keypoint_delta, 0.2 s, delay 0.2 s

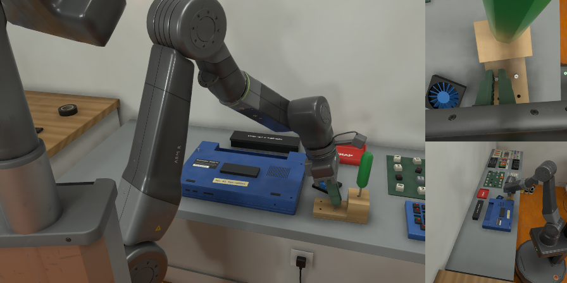R 263 587 780, 30 95 -11, -33 -1 -94, 6. Base. Camera 1438, -3 47 88, 100 5 0

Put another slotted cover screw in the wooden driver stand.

R499500500505500510498500490 B500500500
